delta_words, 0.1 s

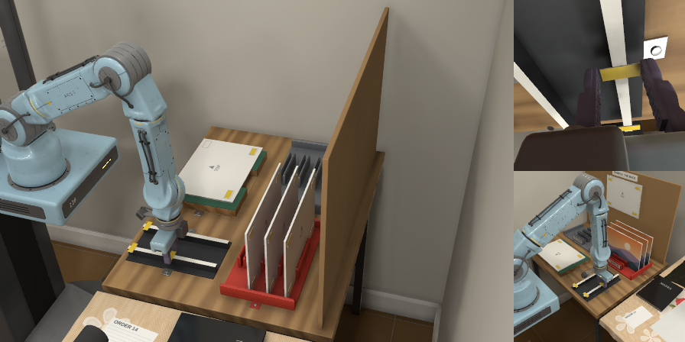R -259 1145 1202, 1 100 0, -31 0 -95, 36. Base. Camera 1181, -2 60 80, 100 4 0

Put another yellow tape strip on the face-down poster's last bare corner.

R right 0 tipaway 0 close 4 B500500500
